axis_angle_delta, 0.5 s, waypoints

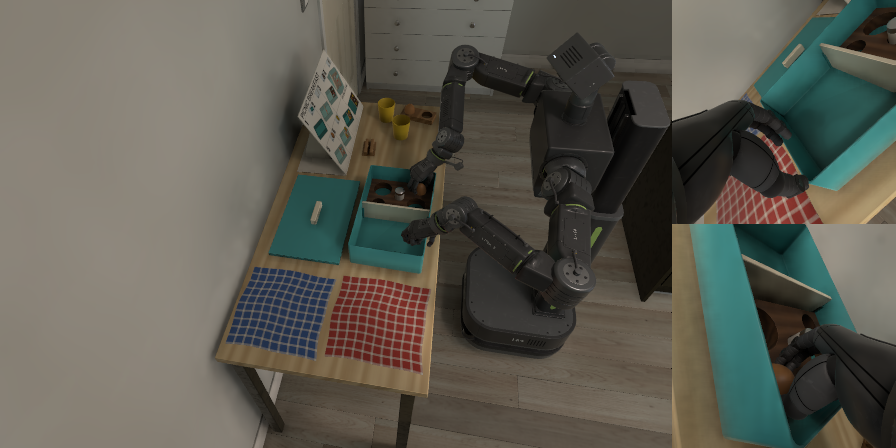R 463 36 48, 6 -9 -99, 79 62 -1, 33, tips 13 15 105, 20 61 106, 5 60 105, -9 36 47, -19 36 43. L 442 341 146, 0 0 -100, -99 14 0, 44, tips 13 -11 105, 20 -68 105, 6 -68 105, -9 -34 55, -18 -33 49. Base. Camera 436 1162 1229, 19 -61 -77, -98 -20 -7

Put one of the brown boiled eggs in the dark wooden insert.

right position: 0.0 0.0 -0.3; rotation: 0.90 -0.43 -0.01 0.1; gripper: 3.1; thumb: 0.0 0.0 0.0; index: 0.0 0.0 0.0; ring: 0.0 0.0 0.0; little: 0.0 0.0 0.0
left position: 0.0 0.0 0.0; gripper: 4.4; thumb: 0.0 0.0 0.0; index: 0.0 0.0 0.0; little: 0.0 0.0 -0.1
base: 0.0 0.0 0.0
